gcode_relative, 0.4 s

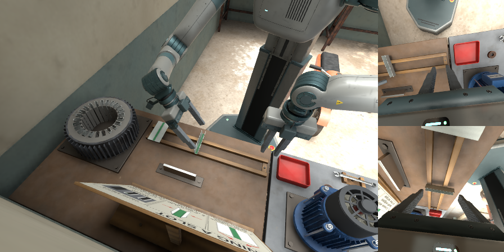R 555 -19 67, -23 56 -80, -91 -42 -3, 115. L 472 232 128, 0 -1 -100, -39 92 0, 32. Base. Camera 919 258 670, -48 -42 -77, -68 73 2

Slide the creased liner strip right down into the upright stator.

T1 G91 G1 X-31.0 Y-7.5 Z24.2 A-13.7 B-22.2 C17.8 S86.6
T2 G91 G1 X0.3 Y-1.5 Z0.1
